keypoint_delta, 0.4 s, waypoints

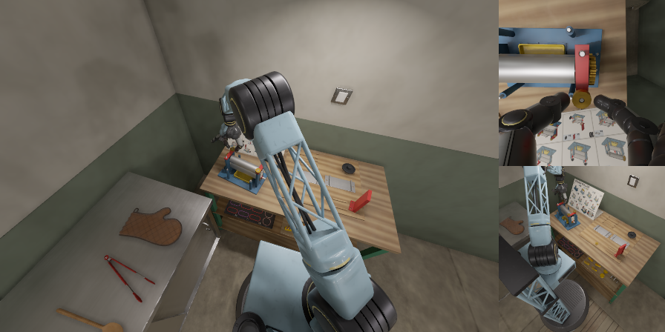R -93 720 707, -1 100 0, -85 -1 52, 35, tips 0 -30 176, 30 124 157, 0 28 178, -30 124 157. Base. Head 17 52. Camera 1776, 1 79 62, 100 -1 0

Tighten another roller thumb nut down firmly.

R499501502480499509522500487t500509500i500499501m500492500r500499500 B500500500 E499500
